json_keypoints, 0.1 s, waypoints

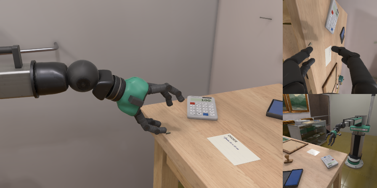R 969 -113 86, 88 -3 -48, 48 1 88, 49, tips 18 -53 147, 18 12 147, -18 41 147, -18 -52 147. Camera 664 -710 422, 33 86 -40, 93 -36 0
{"arm": {"points": [864.2, -109.1, 144.2, 952.8, -113.6, 56.4, 985.9, -112.9, 116.5], "thumb": [18.4, -52.9, 146.9], "index": [18.4, 11.8, 147.0], "middle": [-18.4, 41.4, 147.1], "ring": [-18.4, -52.3, 146.8]}}

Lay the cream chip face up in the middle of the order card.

{"arm": {"points": [864.2, -109.4, 102.8, 952.7, -113.6, 14.9, 985.8, -112.7, 75.0], "index": [18.4, 11.3, 146.8], "middle": [-18.4, 41.0, 147.1], "ring": [-18.4, -52.7, 146.7]}}
